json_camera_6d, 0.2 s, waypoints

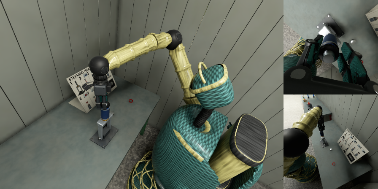R -218 46 752, -14 74 66, -9 -67 73, 47. Camera 887, 18 -74 -65
{"arm": {"position": [-0.218, 0.046, 0.752], "rotation": [-0.986, -0.044, -0.163, -0.091, -0.674, 0.733], "gripper": 0.047}}

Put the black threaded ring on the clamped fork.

{"arm": {"position": [-0.218, 0.046, 0.752], "rotation": [-0.985, -0.046, -0.164, -0.090, -0.674, 0.733], "gripper": 0.057}}
